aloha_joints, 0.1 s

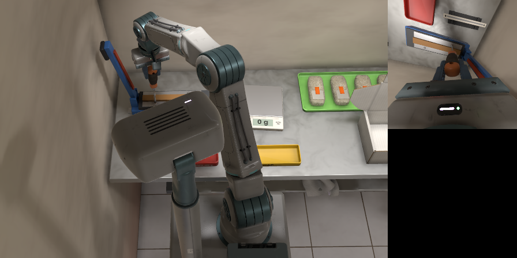R joints -14 32 22 86 -11 61 17, 553 284 1099, 4 5 -100, -37 93 4, 31. Torso joints 588. Base. Camera -448 110 2315, 54 2 -84, 0 -100 -3
[-0.252, 0.561, 0.381, 1.504, -0.201, 1.056, 0.290, 0.28, 0.588, 0.000, 0.000, 0.000]

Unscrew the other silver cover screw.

[-0.167, 0.585, 0.502, 1.502, -0.266, 1.067, -0.197, 0.20, 0.588, 0.000, 0.000, -0.001]
